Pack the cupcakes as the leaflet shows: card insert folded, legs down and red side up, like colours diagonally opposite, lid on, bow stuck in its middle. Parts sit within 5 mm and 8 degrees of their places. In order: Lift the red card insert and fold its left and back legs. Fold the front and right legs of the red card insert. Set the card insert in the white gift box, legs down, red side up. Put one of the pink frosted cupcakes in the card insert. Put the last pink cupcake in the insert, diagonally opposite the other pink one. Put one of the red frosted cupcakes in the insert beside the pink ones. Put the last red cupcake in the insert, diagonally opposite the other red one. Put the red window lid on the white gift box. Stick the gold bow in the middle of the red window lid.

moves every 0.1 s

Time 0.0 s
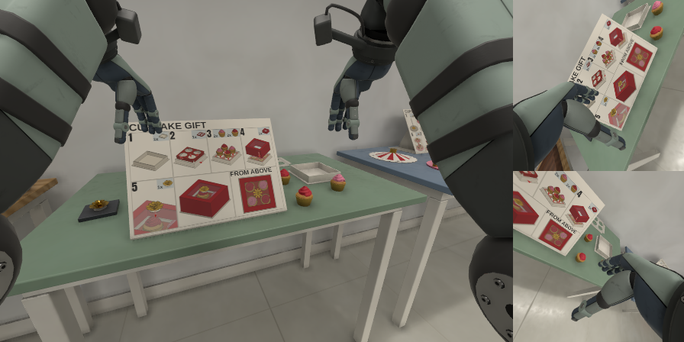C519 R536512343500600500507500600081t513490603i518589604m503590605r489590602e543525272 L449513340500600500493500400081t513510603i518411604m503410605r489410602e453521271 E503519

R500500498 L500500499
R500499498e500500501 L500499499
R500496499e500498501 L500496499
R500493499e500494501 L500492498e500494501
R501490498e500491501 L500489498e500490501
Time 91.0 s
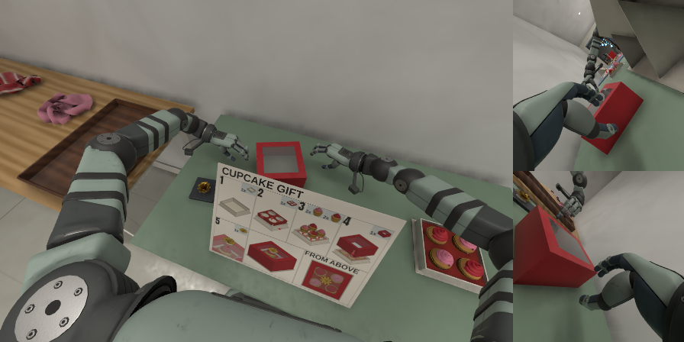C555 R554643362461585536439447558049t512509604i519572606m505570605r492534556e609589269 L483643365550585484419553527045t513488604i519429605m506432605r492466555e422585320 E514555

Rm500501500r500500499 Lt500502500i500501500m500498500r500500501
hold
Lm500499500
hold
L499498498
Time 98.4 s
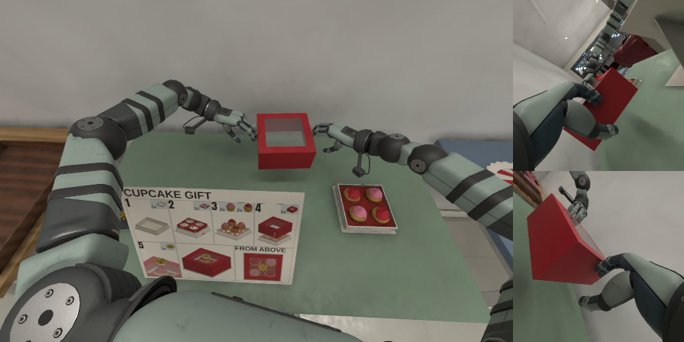C555 R548621362462585537439447559050t512508604i520571605m505571605r492534555e611579268 L489621367551584483420554527050t513492605i520429606m505429605r492466556e422574321 E514555

B500499498
B501498496
B501496493
B501495490
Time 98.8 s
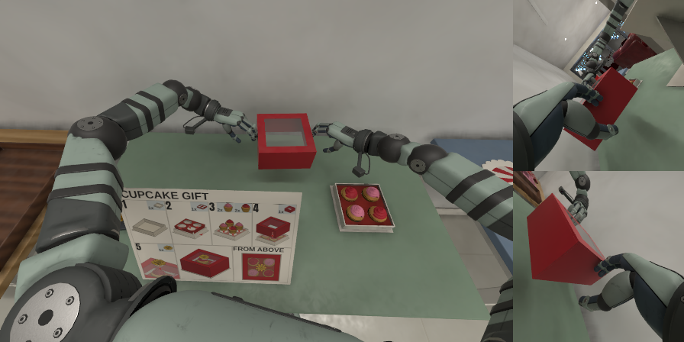C555 R549621362462585537439447559050t512508604i520571605m505571605r492534555e611579268 L489621367551584483420554527050t513492605i520429606m505429605r492466556e422574320 E514555

B502494487
B502493486
B502492485
B502492484
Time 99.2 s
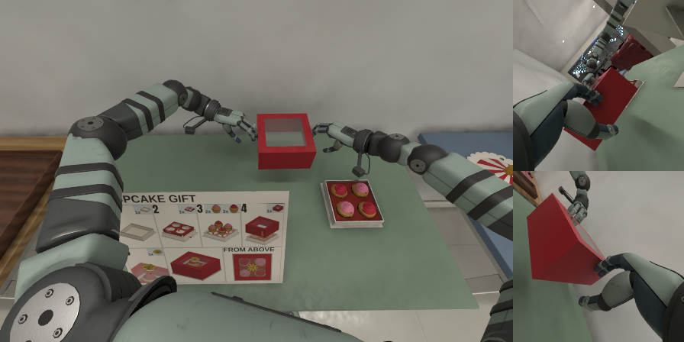C555 R548621362462585537439447559050t512508604i520571605m505571605r492534555e610579268 L489621367551584483420554527050t513492605i520429606m505429605r492466556e421574320 E514555

Ri506512499 B503492483
Lm499491500 B503491484
B502491484
B502492485
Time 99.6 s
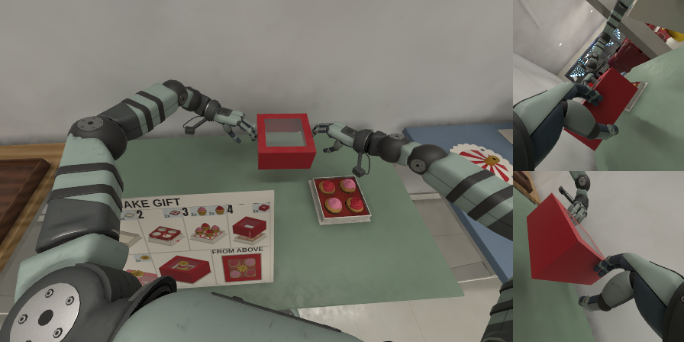C555 R548621362462585537439447559050t512508604i520571605m505571605r492534555e610579268 L489621367551584483420554527050t513492605i520429606m505430605r492466556e421574320 E514555

B502494486
B502494488
B501495490
Ri505512499 B501496493
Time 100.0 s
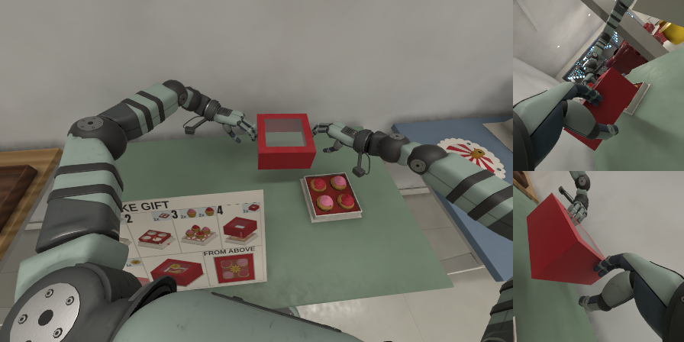C555 R548621362462585537439447559050t512508604i520571605m505571605r492534555e611579268 L489621367551584483420554527050t513492605i520429606m505430605r492466556e421574320 E514555

B501498496
hold
Ri504512499 B500499498
B500498496
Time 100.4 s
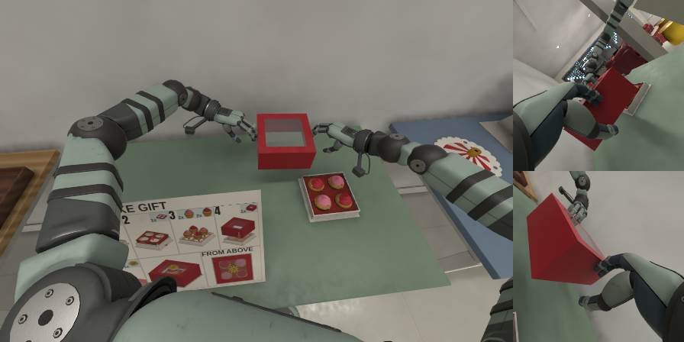C555 R549621362462585537439447559050t512508604i520571605m505571605r492534555e611579267 L489621367551584483420554527050t513492605i520429606m505430605r492466556e422574320 E514555

B501497494
Lm498491500 B501496492
B502495489
B502493487
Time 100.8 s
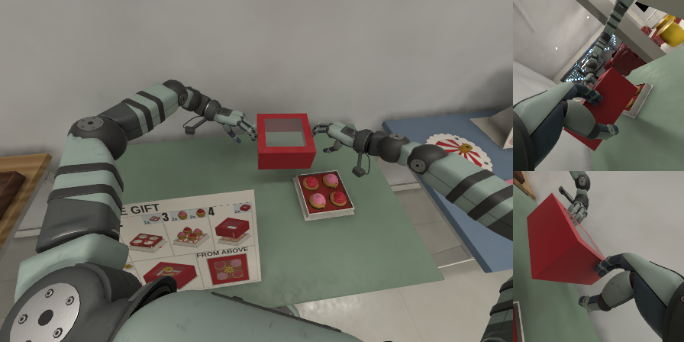C555 R549621362462585537439447559050t512508604i520571605m505571605r492534555e611579268 L489621367551584483420554527050t513492605i520429606m505430605r492466556e421574320 E514555

B502492486
B502492485
B502492484
B502492483
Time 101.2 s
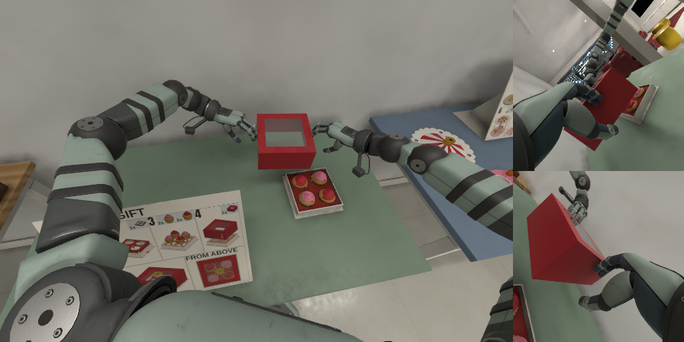C555 R548621362462585537439447559050t512508604i520571605m505571605r492534555e610579268 L489621367551584483420554527050t513492605i520429606m505430605r492466556e421574320 E514555

Lm498490500 B503492483
Ri504511499 B503492483
B502492484
B502492486
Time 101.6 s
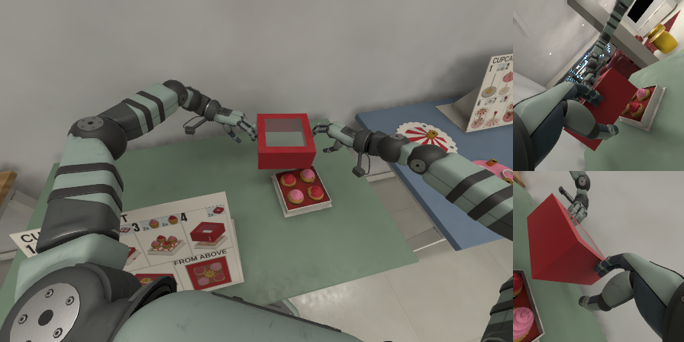C555 R548621362462585537439447559050t512508604i520571605m505571605r492534555e610579268 L489621367551584483420554527050t513492605i520429606m505430605r492466556e421574320 E514555

B502493487
B502494489
B501496491
B501497494
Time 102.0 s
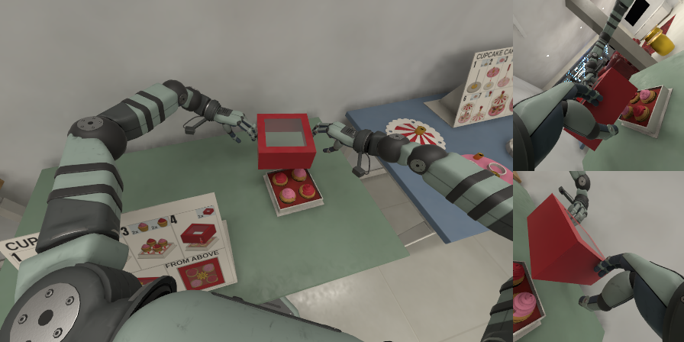C555 R548621362462585537439447559050t512508604i520570605m505571605r492534555e610579268 L489621367551584483420554527050t513492605i520429606m505430605r492466556e421574320 E514555

B500498496
hold
B500499498
Lm499490501 B501498495
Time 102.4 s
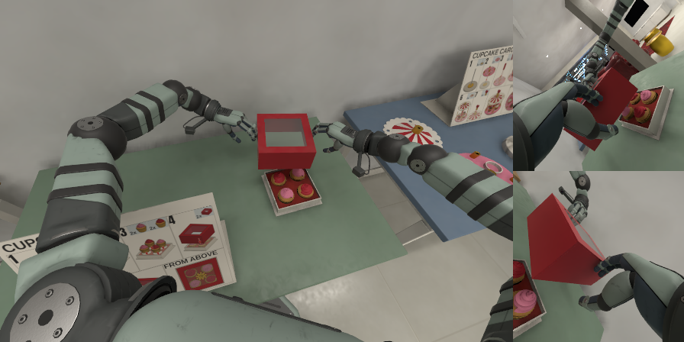C555 R549620362462585537439447559050t512508604i520570605m505571605r492534555e611579268 L489621367551584483420554527050t513492605i520429606m505430605r492466556e422574321 E514555

B502496491
B502494489
Ri505512499 Lm499491500 B502493487
B502492485
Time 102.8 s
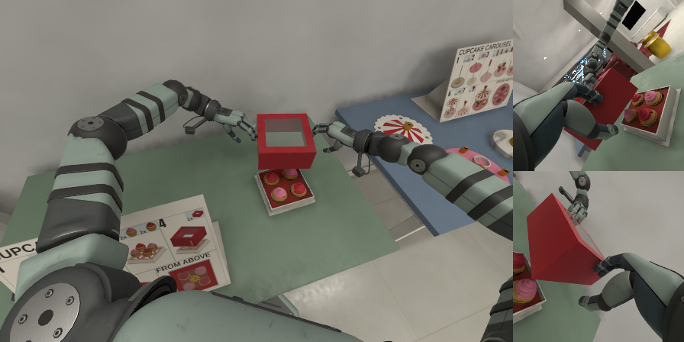C555 R548621362462585537439447559050t512508604i520570605m505571605r492534555e610579268 L489621367551584483420554527050t513492605i520429606m506429606r492466556e421574320 E514555

B502492484
B502492484
B502493485
B502493487
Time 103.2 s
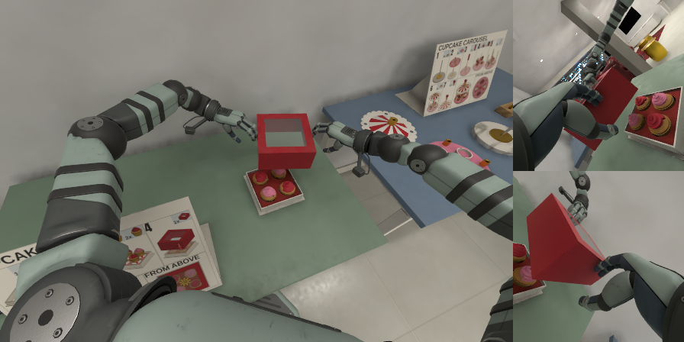C555 R548621362462585537439447559050t512508604i520571605m505571605r492534555e610579268 L489621367551584483420554527050t513492605i520429606m506429606r492466556e421574320 E514555

Lm498491499 B502494489
B501496492
hold
hold
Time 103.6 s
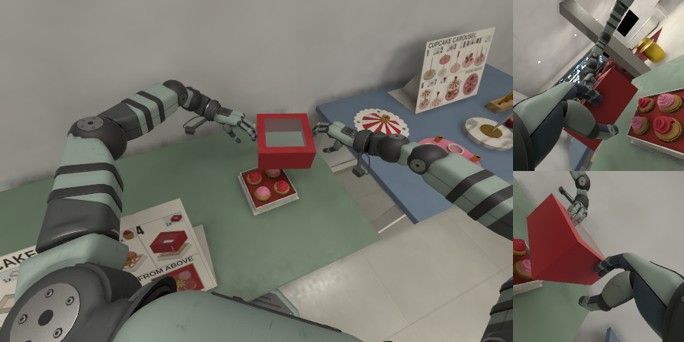C555 R548621362462585537439447559050t512508604i520571605m505571605r492534555e611579267 L489621367551584483420554527049t513492605i520429606m505430605r492466556e421574321 E514555

hold
hold
Ri505511499
hold
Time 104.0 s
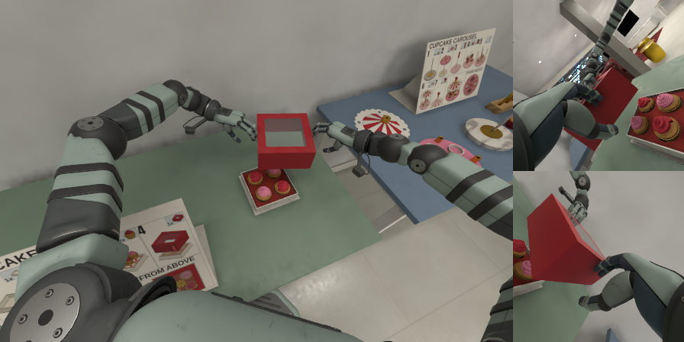C555 R548621362462585537439447559050t512508604i520571605m505571605r492534555e611579267 L489621367551584483420554527049t513492605i520429606m505430605r492466556e422574321 E514555

hold
Lm498489501
hold
hold
hold
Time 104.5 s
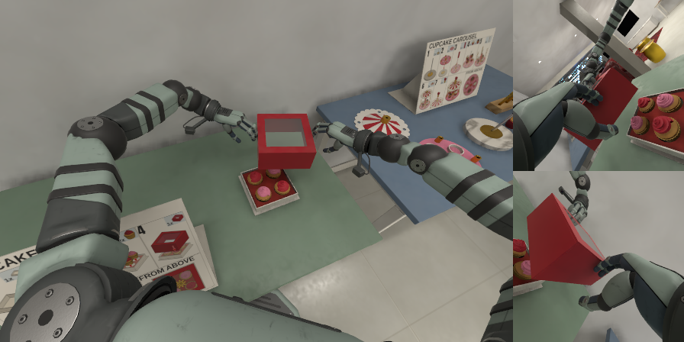C555 R548621362462585537439447559050t512508604i520570605m505571605r492534555e611579267 L489621367551584483420554527050t513492605i520429606m505429606r492466556e422574321 E514555

Le503499502
hold
Le500497500
Ri505512499 Lm499491500
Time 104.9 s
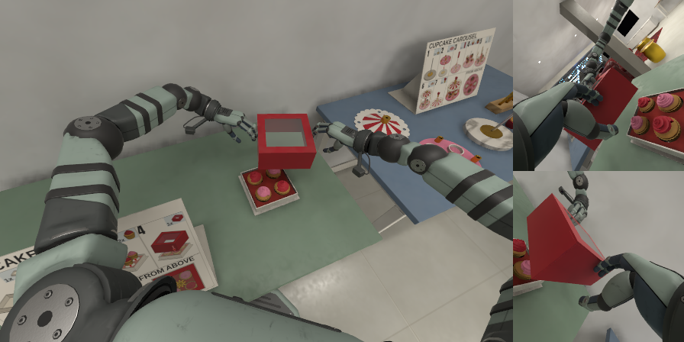C555 R548621362462585537439447559050t512508604i520570606m505571605r492534555e611579267 L489621367551584483420554527050t513492605i520429606m505429606r492466556e421574320 E514555

hold
Ri505513499 Le503498501
hold
hold
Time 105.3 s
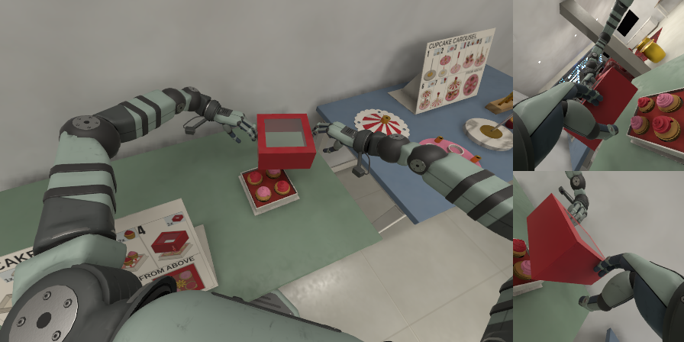C555 R548621362462585537439447559050t512508604i520570606m505571605r492534555e611579267 L489621367551584483420554527050t513492605i520429606m506429606r492466556e420573320 E514555

hold
R492497495500496500500 L501499490500499501500
R490497492500494500500 L498499483500496501500
R485501488500490500500 L493502473500492501500
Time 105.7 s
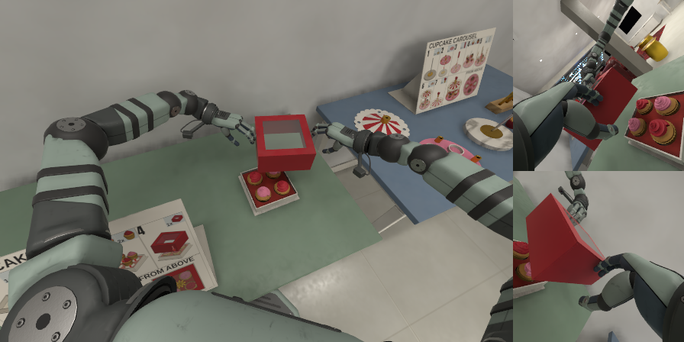C555 R547621361461585535436447556050t512508604i520571606m505571605r492534555e611579267 L488621363552584485419554523050t513492605i520429606m506429606r492466556e414572317 E514555

R482507485500487500500i504512498 L490507464500490501500m498492500
R480515484500486500500 L489516458500488501500
R480522485501485500500 L490523457501487501500m498492499
R481526488501485500500 L493526461500487501500
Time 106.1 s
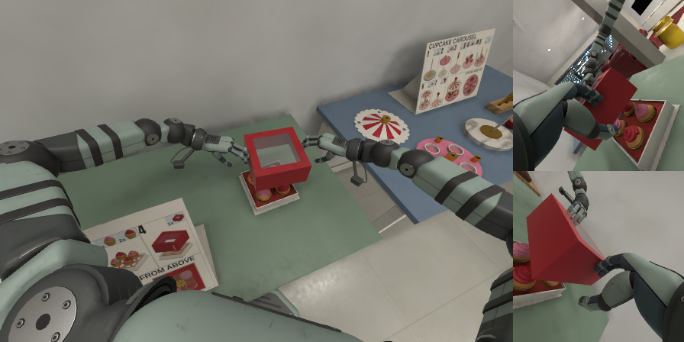C555 R541628356455585528427447543051t512508604i520572605m505571605r492534555e610581270 L483629347553584495416554509050t513492605i520429606m505430605r492466556e397574305 E514555

R483525490500486500500 L495525466500488501500
R487521492500489500500i504511499 L498520476500491501500
R490513495500492500500 L500514484500494500500
R493506496 L502506492m499490501
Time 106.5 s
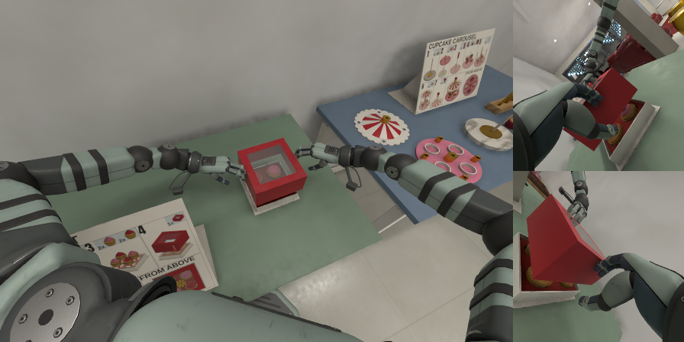C555 R538636354452585521422447534051t512508604i520572605m505571605r492534555e605584274 L481637338554584500416554498050t513492605i520429606m505430605r492466556e389577296 E514555

R494501496i504510499
L503499499
hold
hold
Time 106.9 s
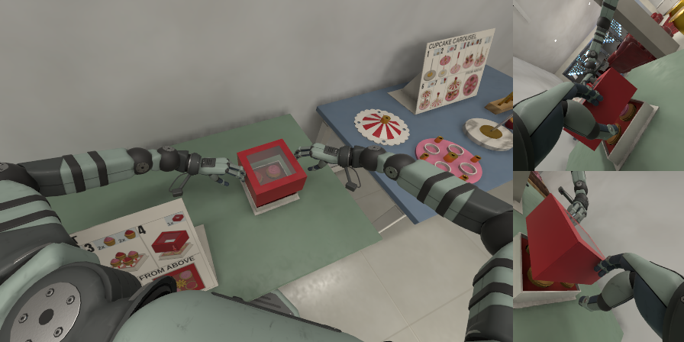C555 R537637354452585521422447534051t512508604i520572605m505571605r492534555e605584275 L481637338554584501416554498050t513492605i520429606m505429605r492466556e389578296 E514555

R499506496501498503500i504509500 L506500499501500504500
R502513496502498505500 L509502499502500507500
R503518497503498506500 L510506499502500507500
R502519497502498506500 L509510500502500506500m498492500
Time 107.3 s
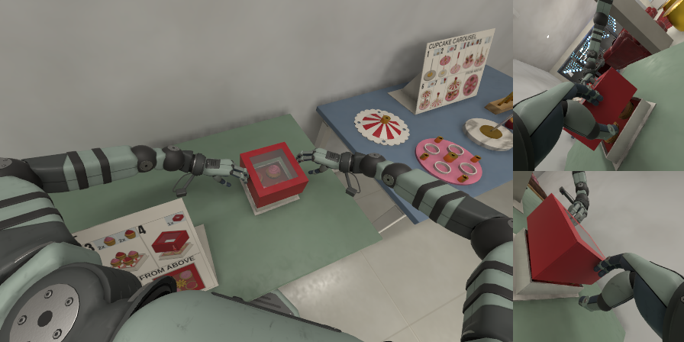C555 R540643354446581523426441533051t512508604i520571606m505571605r492534555e604589274 L483639338547588502412548499050t513492605i520429606m505429606r492466556e390577298 E514555

R499516497 L506511500
R496511498i504509499 L503510500m499493500
R493506498 L499507500m499493500
R491503498501499500500i503509499 L497504501
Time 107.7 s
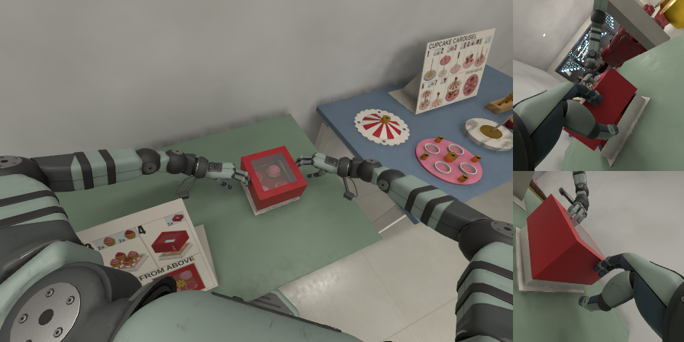C555 R539647354445580523427440532050t512508604i520571606m505571605r492534555e603594275 L482643338546589503411546500050t513492605i520429606m505429606r492466556e391578299 E514555

R489501499 L496501502
R489500500i503508498 L496501503
R490500500499498499500 L496503503499500499500m499494500
R491501499499499497500 L497506502499500498500
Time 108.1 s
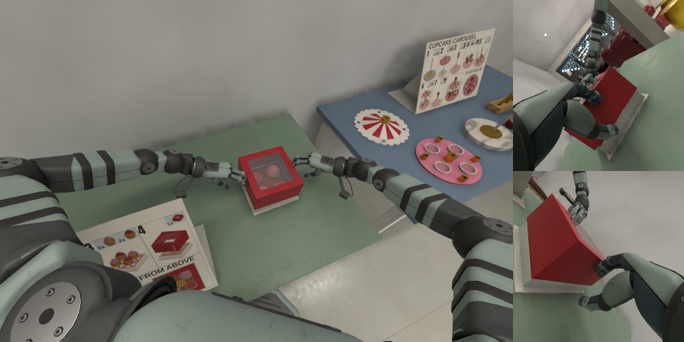C555 R537648355446581523426441533050t512508604i520570605m505571605r492534555e601594276 L480645339547588502412547499050t513492605i520429606m505429605r492466556e391578299 E514555

R492501499499499496500 L498509501499500497500
R493502498498499495500i503509500 L499510500498500496500
R493503498498499496500 L500510501498500496500
R494504498499499496500e495502504 L500511501499500496500m499494500
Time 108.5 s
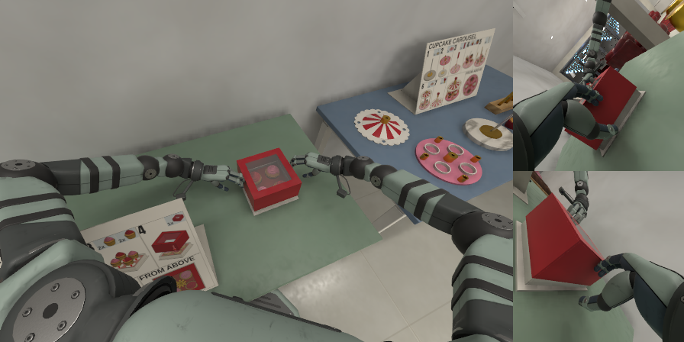C555 R536650356451585521423447535050t512508604i520571605m505571605r492534555e600592278 L479650340552585500415552498050t513492605i520429606m505429605r492466556e392581300 E514555

R495507498499498497500 L501511500m499494500
R496510497 L502511499499500499500
R496509496 L503509499
R496507497i503507500 L503507499m500495500
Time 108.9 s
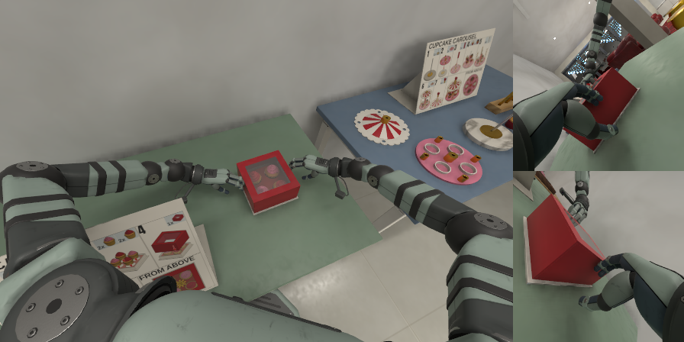C555 R536653356452586520422448534051t512508604i520572605m505571605r492534555e598594279 L479654340554584499416554498050t513492605i520429606m505429605r492466556e394584301 E514555

hold
hold
R496501497
Ri502506500 L503500500m499495501
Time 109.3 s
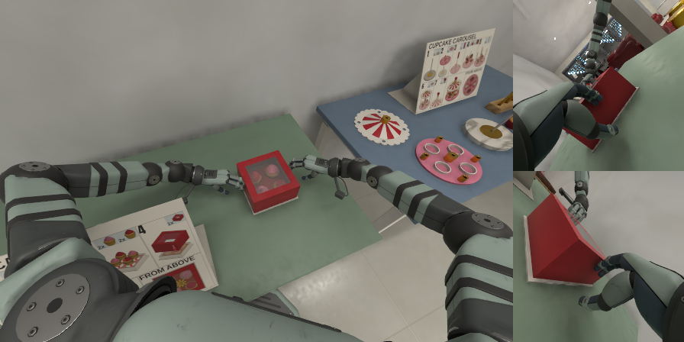C555 R536654356452585520422448534051t512508604i520572606m505571605r492534555e598595279 L479655340554584499416554498050t513492605i520429606m506429605r492466556e394584301 E514555

Ri502505500
Lm498496501
hold
Lm498496500
Ri503504499
hold
R497501497 Lt500502500i500498500m498494500
R499501498 L501499500t500506500i500495500m498489500
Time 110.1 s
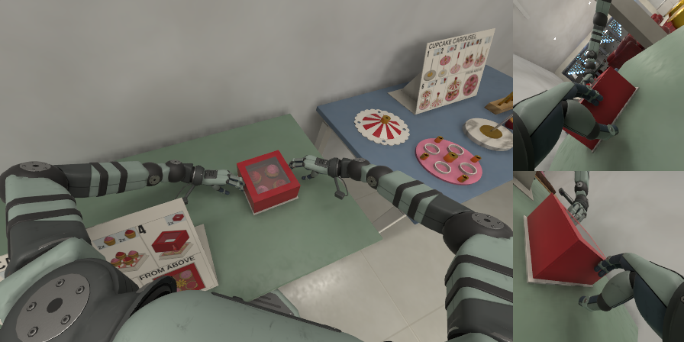C555 R536654356452585520422448534051t512508604i520572605m505571605r492534555e598595279 L479655340554584499416554498052t513493605i520428606m505429606r492466556e394585302 E514555

R502500499i503504500 L498498499t500509500i500492500m498484499
R505495500 L495495497t500511500i500490500m498480498
R509488501i502502500 L492489496i500492500m498483498
R513477498500501499500 L490479495m499488498
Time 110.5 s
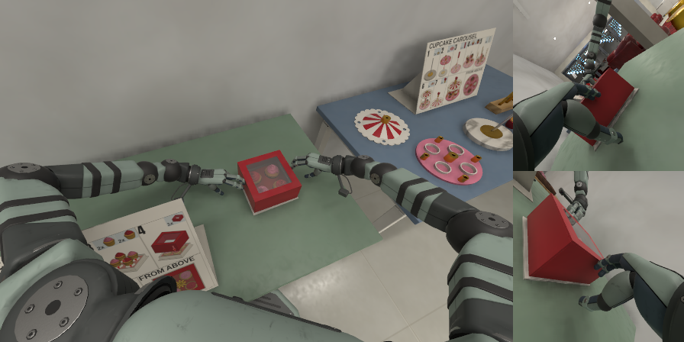C555 R539651357452586519421448534052t512508604i522574605m505571605r492534555e598593278 L476652338554584499416554498079t512504605i520417606m503409604r492466556e392583299 E514555

R516470493499504498500i499498500 L490468496m501500500
R521470482497507497500i498496500 L492459500m502507501
R526473472494511495500 L494453504m502509502
R531477466493514494500 L495450507500500501500m501506501
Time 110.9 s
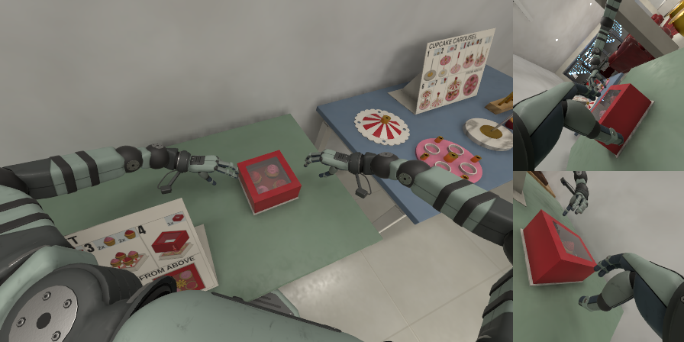C555 R548639348460590520424456547050t512508604i521571605m505571605r492534555e610583269 L472634340554584499416554497077t512505605i520416606m505414605r492466556e386577293 E514555

R533481463493515494500 L496449509
R535483463493516494500e525485454 L496448512
R537483464492516493500e520487455 L495449511
R538483465492516493500 L495452511
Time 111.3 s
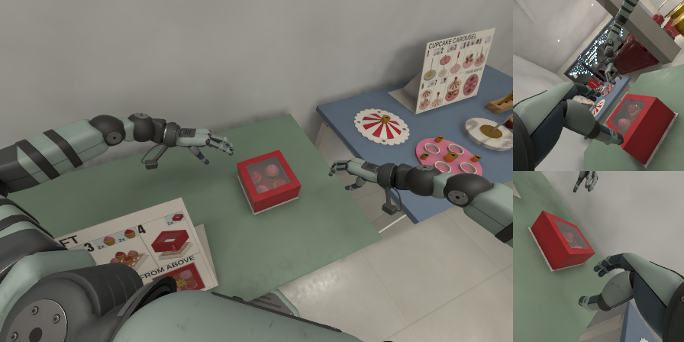C555 R564632333474595518434469569050t512508604i520571605m505571605r492534555e621576249 L470612345554584499416554497076t513505605i520416606m505416605r492466556e384571290 E514555

R538484466492516493500 L496457510
R538486467492515493500 L498468506
R539486467492515493500 L499479504
R541486468492516493500 L499490502
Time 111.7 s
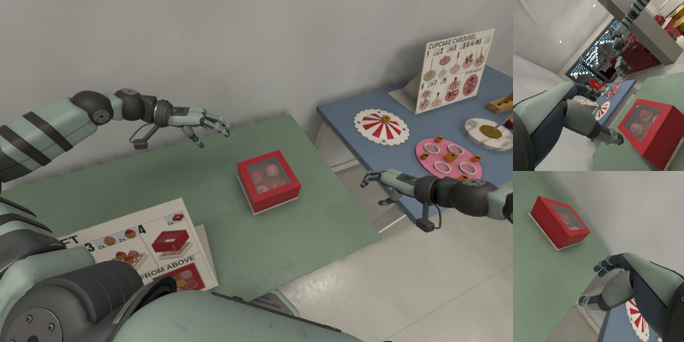C555 R582626319488599511450484585050t512508604i520571605m505571605r492534555e625572231 L469600348554584499416554497076t513505605i520416606m505416605r492466556e385568291 E514555

R540486469493516493500
R539486470493515493500
R535487473493513494500
R526491480494510496500
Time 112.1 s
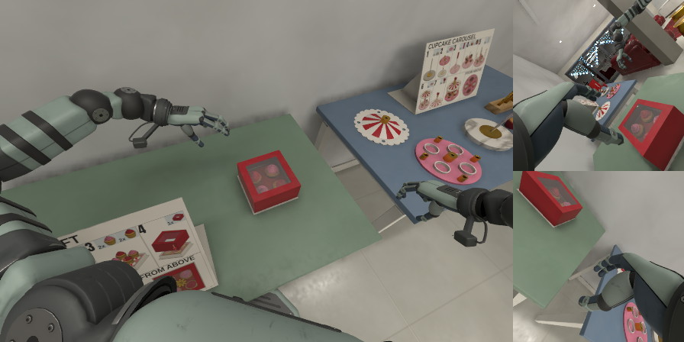C555 R598620307498600503469497595050t512508604i520571605m505571605r492534555e625572218 L469600349554584499416554497076t513505605i520416606m505416605r492466556e385567291 E514555

R517494487496507497500
R509497493498504498500
hold
hold
hold
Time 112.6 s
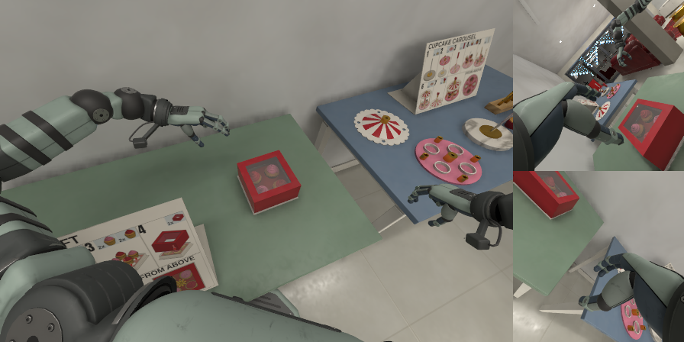C555 R602620304500600500474500597050t512508604i520571605m505571605r492534555e624572216 L469600348554584499416554497076t513505605i520416606m505416605r492466556e385567291 E514555

R499499499
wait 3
B500500504
B500499515
B501497531
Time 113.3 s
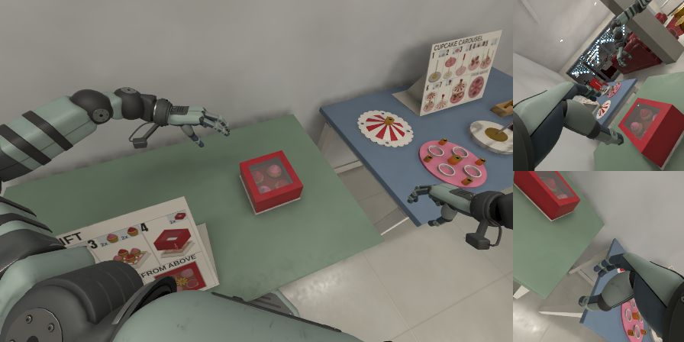C555 R602619304500600500474500597050t512508604i520571605m505571605r492534555e624572215 L469600348554584499416553497076t513505605i520416606m505416605r492466556e386567292 E514555

B501496546
B501495557
B501494565
B502494570
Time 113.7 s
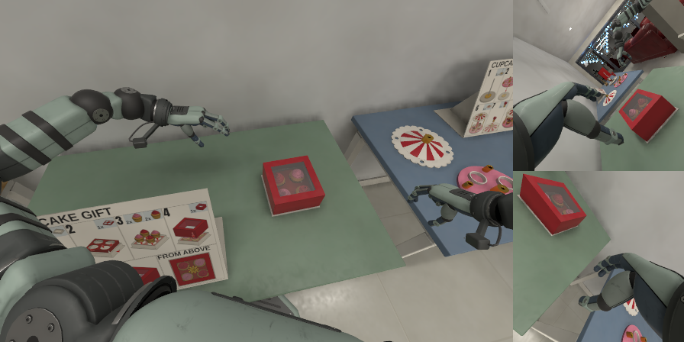C555 R602619304500600500474500596050t512508604i520571605m505571605r492534555e624572213 L469600348554584499416554497076t513505605i520416606m505416605r492466556e387567294 E514555

B502494569
B501495565
B501495558
B501496546
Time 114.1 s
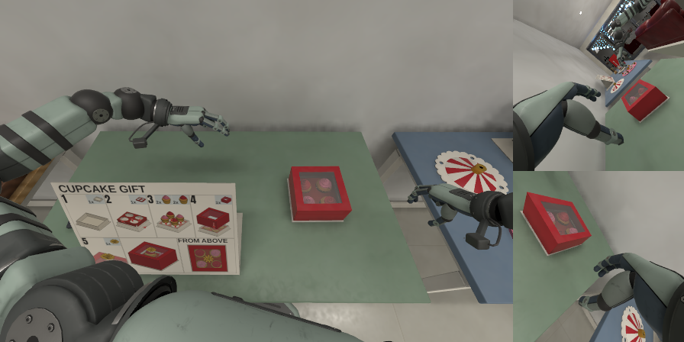C555 R602619304500600500474500596050t512508604i520571605m505571605r492534555e624572214 L469600348554584499416554497076t513505605i520416606m505416605r492466556e386567293 E514555

B501497532
B500499515
hold
hold
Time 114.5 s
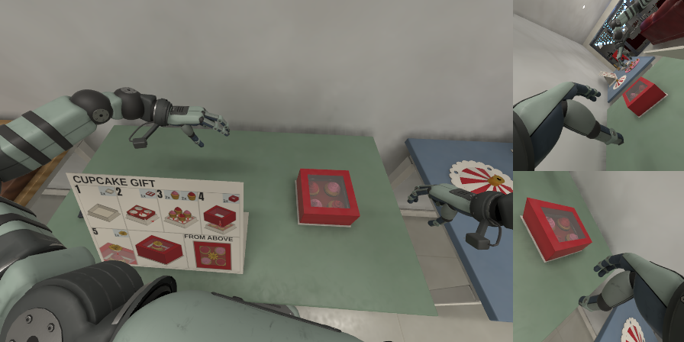C555 R602619304500600500474500597050t512508604i520571605m505571605r492534555e624572216 L469600348554584499416554497076t513505605i520416606m505416605r492466556e385567291 E514555

hold
hold
L492501501499499501500
L482503503499497502500
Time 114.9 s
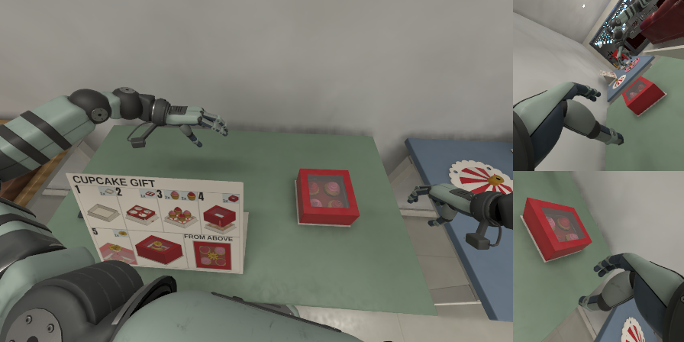C555 R602620304500600500474500597050t512508604i520571605m505571605r492534555e624572216 L467601349553585499415553496076t513505605i520416606m505416605r492466556e385567291 E514555

L469505506498494504500
L458507508496491506500
L451508511496490506500
L449509512496490507500
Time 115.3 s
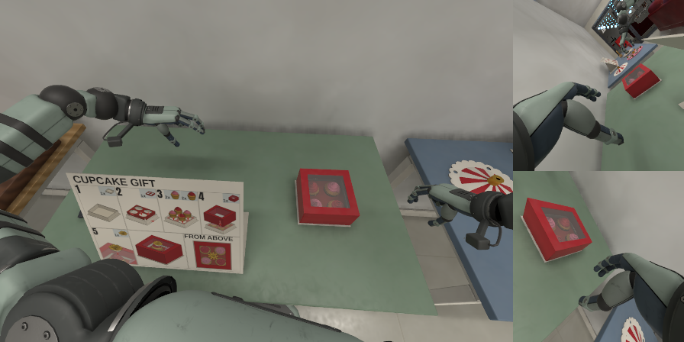C555 R602619304500600500474500596050t512508604i520571605m505571605r492534555e624572216 L448604354546589501413545482076t513505605i520416606m505416605r492466556e382568286 E514555

L448510513496489507500
L448511513496488507500
L448511513496487507500
L448511511497487507500
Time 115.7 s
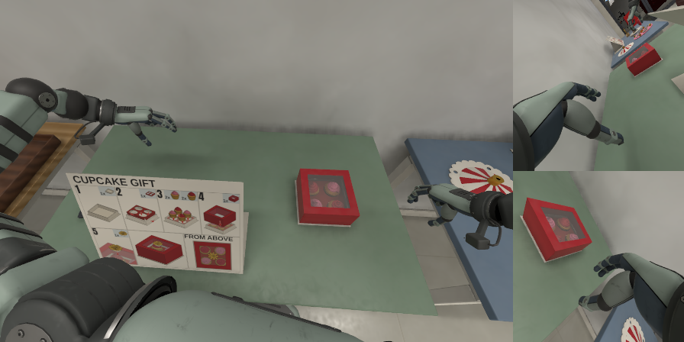C555 R602619304500600500474500596050t512508604i520571605m505571605r492534555e624572216 L425609360537593503414535464076t513505605i520416606m505416605r492466556e382568285 E514555

L448512509497487507500
L449512507497487507500
L449513504497486507500
L449515500497486507500
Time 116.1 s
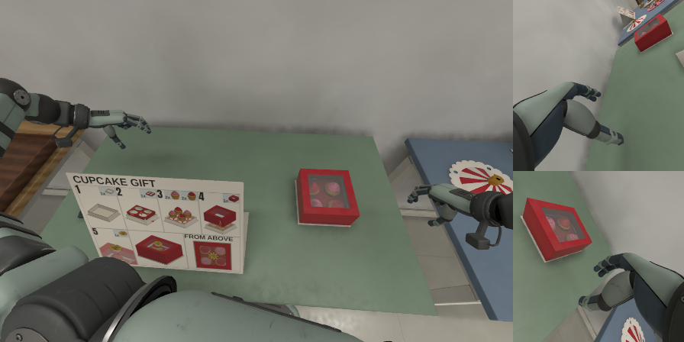C555 R602619304500600500474500596050t512508604i520571605m505571605r492534555e624572216 L403616362526596505420525445076t513505605i520416606m505416605r492466556e382567285 E514555

L449516496497485507500
L451517491497485507500
L453520485497484506500
L456522480497483506500
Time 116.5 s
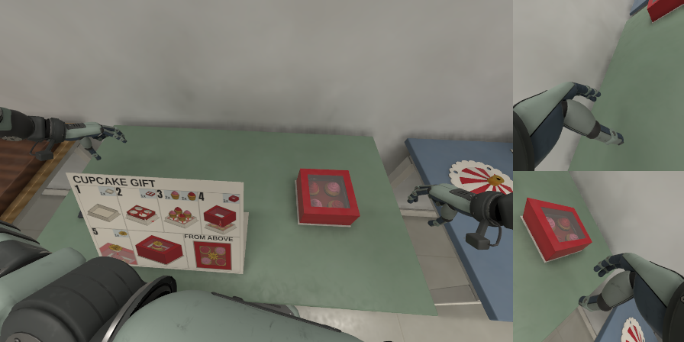C555 R602619304500600500474500596050t512508604i520571605m505571605r492534555e624572216 L381624358516599505433515427076t513505605i520416606m505416605r492466556e380569282 E514555

L459523474497483506500
L463524469497483506500
L468526465497483506500e491533464
L473526463497483506500e493528458
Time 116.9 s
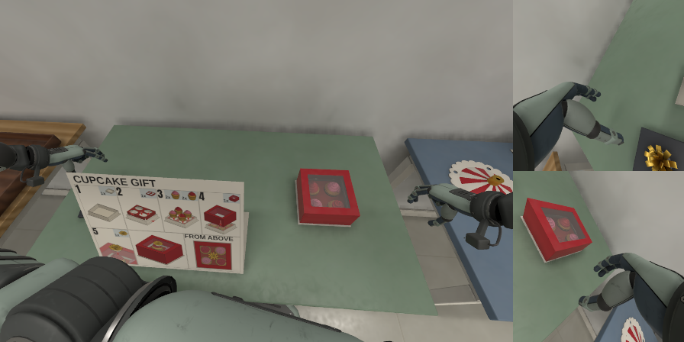C555 R602619304500600500474500596050t512508604i520571605m505571605r492534555e625572216 L366636345507600503453506412076t513505605i520416606m505416605r492466556e376582269 E514555

L476525462497483505500e496523457
L480523465497484504500e500519461
L486517473498488503500
L492511482499492503500
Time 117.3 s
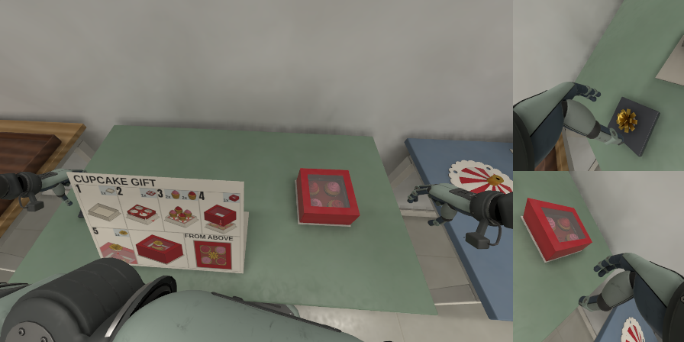C555 R602619305500600500474500597050t512508604i520571605m505571605r492534555e625572217 L357644332501600501472501404076t513505605i520416606m505416605r492466556e376590253 E514555

L497506491
L500501497500499500500
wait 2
L500499499500500500500
hold
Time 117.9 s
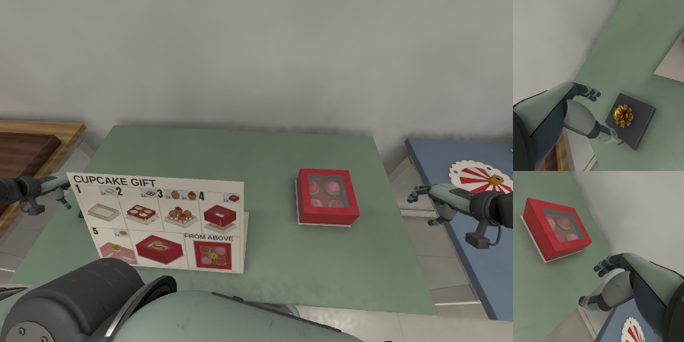C555 R602619304500600500474500596050t512508604i520571605m505571605r492534555e625572217 L357645330500600500475500403076t513505605i520416606m505416605r492466556e376592250 E514555

L501502499t500497500i500502500m500503500
L502508499t500493500i500506500m500507500
L503516500t500491500i500508500m500510500
L503523500t500491500i500510500m500506500
